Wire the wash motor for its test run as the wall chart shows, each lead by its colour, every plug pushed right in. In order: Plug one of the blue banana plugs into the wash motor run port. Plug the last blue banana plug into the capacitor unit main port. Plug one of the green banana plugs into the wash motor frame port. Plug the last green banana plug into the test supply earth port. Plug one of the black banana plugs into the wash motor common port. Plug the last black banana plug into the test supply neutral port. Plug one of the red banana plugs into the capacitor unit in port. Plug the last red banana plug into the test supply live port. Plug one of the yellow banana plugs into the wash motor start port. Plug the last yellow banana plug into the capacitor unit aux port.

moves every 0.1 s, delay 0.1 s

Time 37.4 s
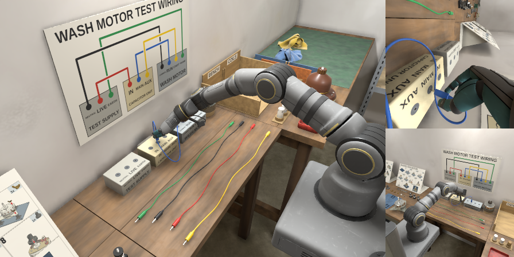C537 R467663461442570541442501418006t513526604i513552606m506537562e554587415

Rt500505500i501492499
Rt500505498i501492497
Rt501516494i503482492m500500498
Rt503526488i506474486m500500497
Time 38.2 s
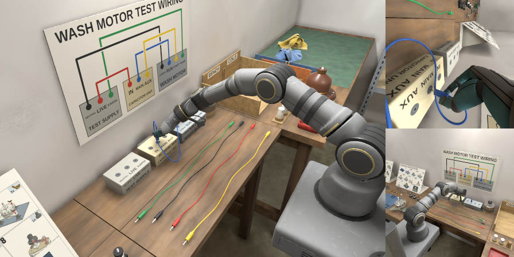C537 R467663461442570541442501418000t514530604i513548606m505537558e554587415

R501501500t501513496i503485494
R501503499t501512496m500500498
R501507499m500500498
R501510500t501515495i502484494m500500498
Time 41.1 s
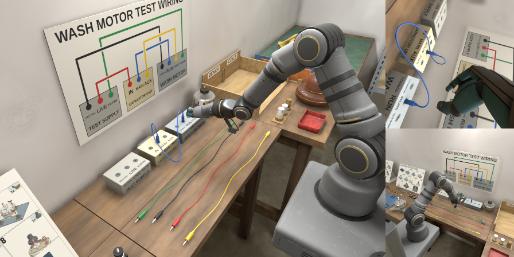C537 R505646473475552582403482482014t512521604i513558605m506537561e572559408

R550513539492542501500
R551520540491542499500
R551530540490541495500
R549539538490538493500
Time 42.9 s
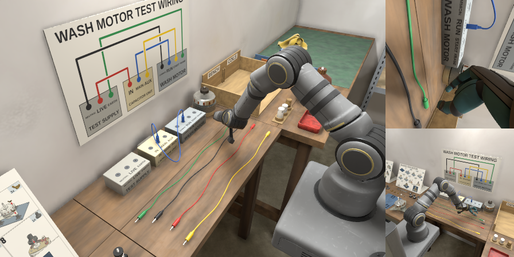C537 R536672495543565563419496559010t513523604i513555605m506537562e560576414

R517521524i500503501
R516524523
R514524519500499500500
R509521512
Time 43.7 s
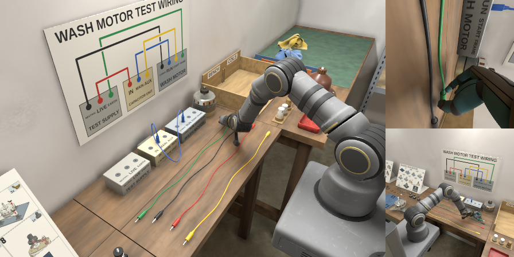C537 R542684504543564564418497558010t512523604i513555606m506537563e562586421

hold
R500501500t501499501
hold
Rt501501501i500496500
Rt501505500i500494500
Ri500493500
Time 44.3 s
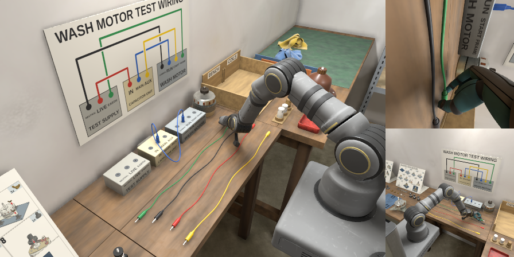C537 R542684504543564564418497558008t512524605i513553606m506537563e562586421

R500500500t501506500i500493500
R500500500t501505500i501493500
Rt501501500i501494499
Rt501505498i501492497m500500499
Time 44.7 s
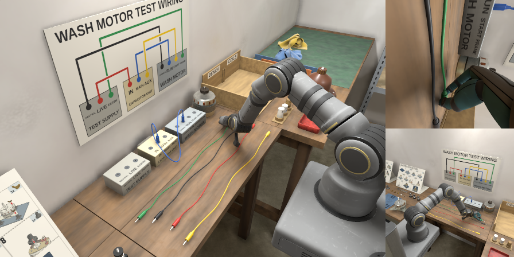C537 R542684504543564564418497558003t512527605i513548607m506537563e562586421

Rt502510497i502489496m500500497
Rt502512496i502490496
Rt502509497i502491497m500500497
Rt502510497i502490496m500500497
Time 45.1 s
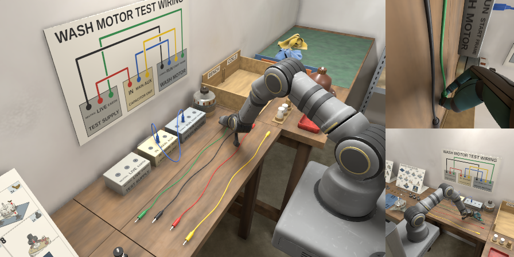C537 R542684504543564564418497558002t512528604i514548606m506537560e562586421

R500494500t501510497
R500487500m500500497
R499474498500502503500t501508498i501491497
R497464497499505507500t501505498i501494498m500500497
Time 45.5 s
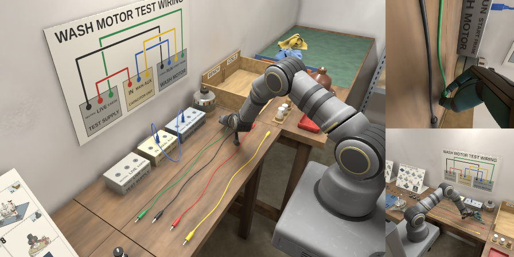C537 R542680503542565563419496558002t512528605i514548606m506537556e562584420

R496459494498508512500t501505499i500495499
R495458493497510515500m499500500
R495461492496510516500m500500501
R495465493497510515500m500500502e513472489
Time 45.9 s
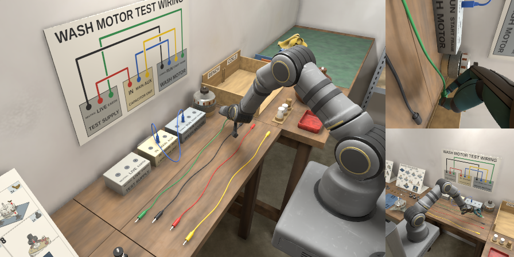C537 R541669501539571559425487565002t512528605i513548606m505537555e564574416

R496472494497508512500
R497480496498506509500
R498488498
R499494499
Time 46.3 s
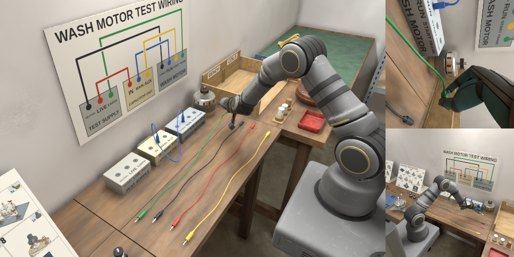C537 R540662500534577554432481571002t513528605i513548606m505537557e567568414

R500497500500501501500
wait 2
R500500500
hold
R499498500499503504500
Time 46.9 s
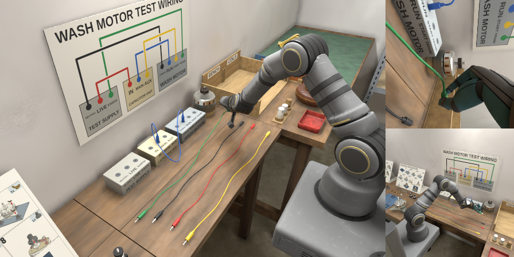C537 R540661500534577554433480571002t513528605i513548606m505537557e567568414

R498496500498505508500
R496492500496510516500
R494489500495514522500
R493487499494518528500
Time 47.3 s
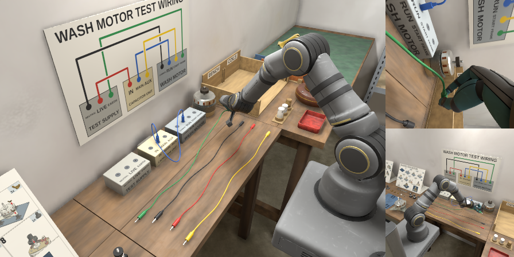C537 R538659499527584548444473578002t513528605i513548606m505537557e569567414

R492485499494521531500
R492486499493522533500
R491486499493523534500
R491487499493522534500t500505498
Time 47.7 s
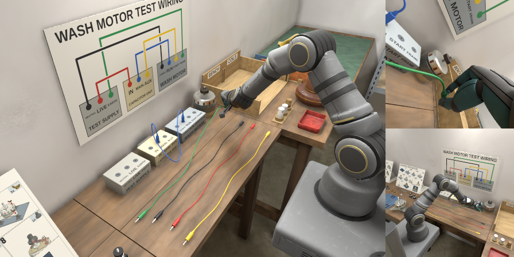C537 R535655499506592539474464590002t512528605i513548606m505537557e572564414

R490489498493522534500
R490491498493522534500t500506498i501494498
R489493498493523534500t500505499
R489494498492523535500i501495498
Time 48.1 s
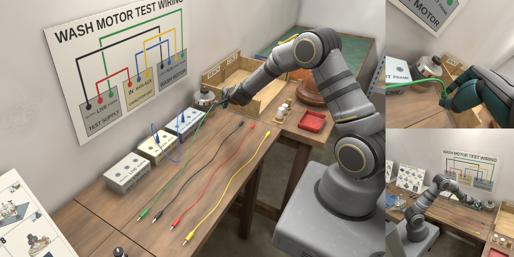C537 R532653498484593534504466594002t512527604i513548606m505537557e574563414

R489495498492523535500
R487496498493522534500t501506498
R484498500493522534500
R474501506493521532500
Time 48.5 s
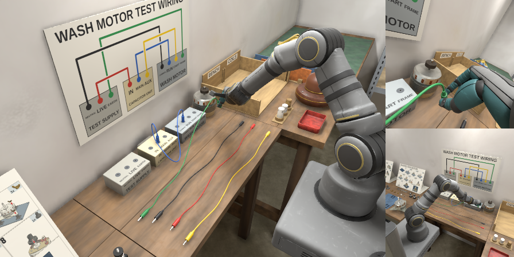C537 R526652498457583535540483590002t512527604i514548606m505537557e576564415

R465504514494520530500e493524517
R455508524495515523500t501507498i501494498
R451512530497510516500t501508498i501493498m500500499
R454517529498506509500
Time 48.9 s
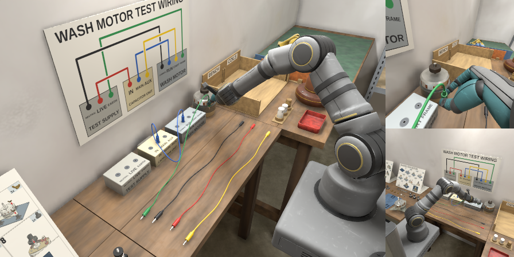C537 R515653503445574539555498583002t512527604i514547606m505537556e573572421

R462520525499503505500t502509498i501492497m500500498
R472521518t502510497i502490496m500500498
R482520512m500500498
Rt502511497m500500498
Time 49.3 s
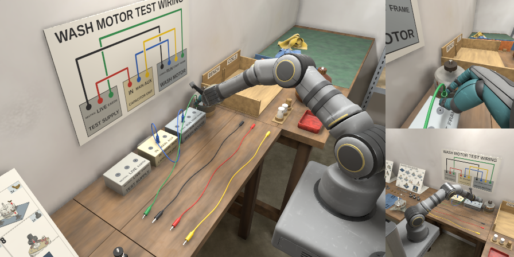C537 R505659510443572539558501582002t512528604i514547605m506537554e567585424

R496508503t502509498i501492498
Rt502506499i500495499
Rt502505499i500495499m500500502
Rt501505499
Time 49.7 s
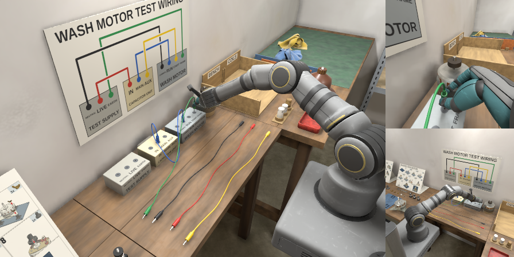C537 R504661511443572540558501582002t512528605i514548606m506537553e566588425

Rm500500503
hold
hold
R500501500499500499500
R500502500498500498500
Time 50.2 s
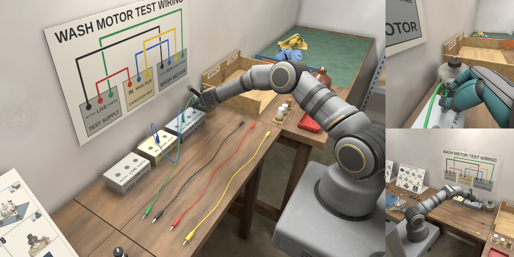C537 R504661511443572540557501582002t512528605i514548606m506537556e566588425

R500503500
R501503500
R501504500
R500504500
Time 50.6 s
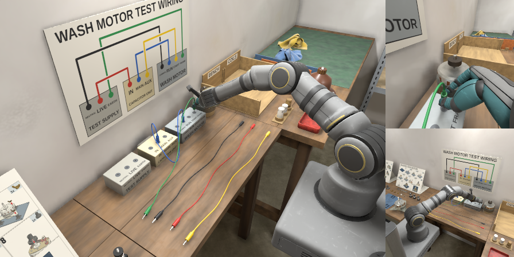C537 R504662511444573538558501582002t512528605i514548606m506537556e566589425

R500504500
hold
hold
hold
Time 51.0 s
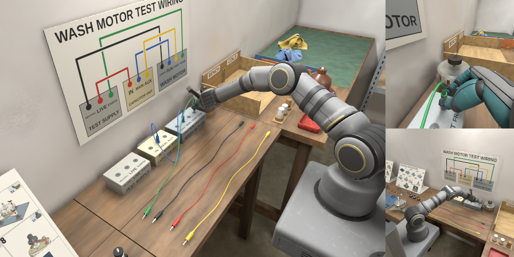C537 R504663511444573538557501582002t512528605i514548606m506537556e566589425

Rt502507498i501493498m500499501
Rt502511496i502489496m500499500
R500503500t502515495i502486494m500500498
R500505501
R500509500t502515495i502485494m500500498
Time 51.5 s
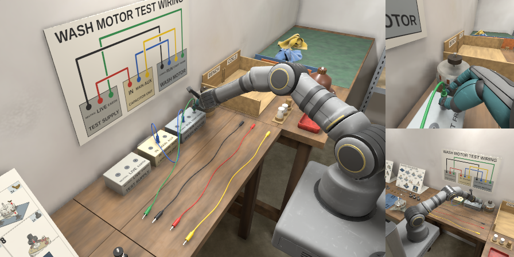C537 R504664511444573538558501582001t513528604i513547606m506537555e565590425

R499511500t502517494i503484494m500501498
R499513500t502520493i504482493
R499512500t502522491i504479490
R499511499t502524489i505476488
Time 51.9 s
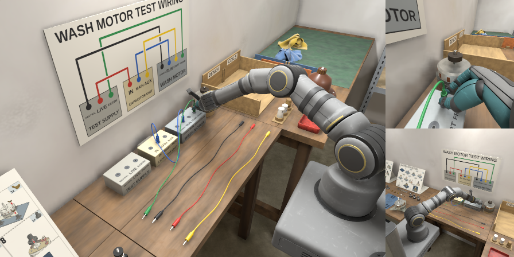C537 R504666511444573539558501582001t513529604i513547606m506538553e565591425

Rt502527488i506473486
Rt502529486i506471484
R499505500
hold
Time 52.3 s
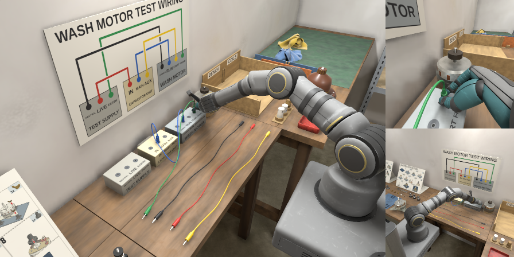C537 R504667511444573539558501582001t514529604i514547606m506538553e565592425

hold
R500502500t501522491i504478489
R500500500t500508498i501492498
Rt500499500i500501500
R501499500t500499500i500501500
R505493497t500498499i500501499
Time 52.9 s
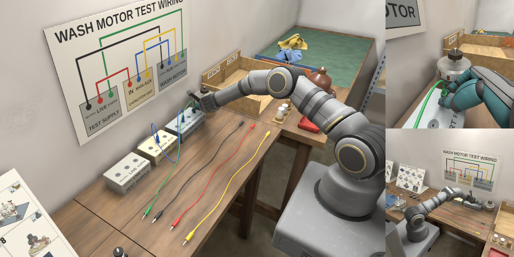C537 R504667511444573538557501582004t514527605i514549606m506538553e565592425

R510484493t500498500i500502500
R515469486502499502500t500495500i499506499m500500501
R517457479507498505500t499493500i499509499m500501503
R513459469515495510500t499496500m500500504e517452486
